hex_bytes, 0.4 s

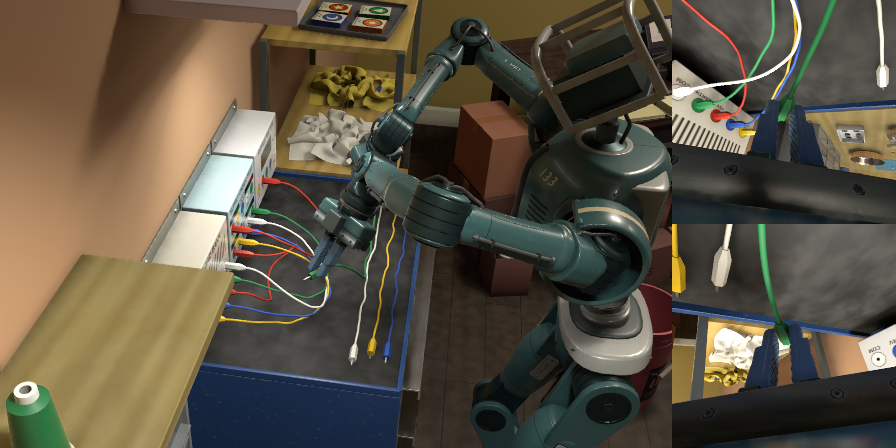R 80 1002 1642, -30 81 50, -86 -1 -50, 13. L -7 963 1234, -48 82 -33, 66 8 -75, 13. Base. Camera 1082, 1 57 82, 100 -3 0

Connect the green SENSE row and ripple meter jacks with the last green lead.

6959F27B65DF81752DFED879455698A6D86BA34FFF800800800
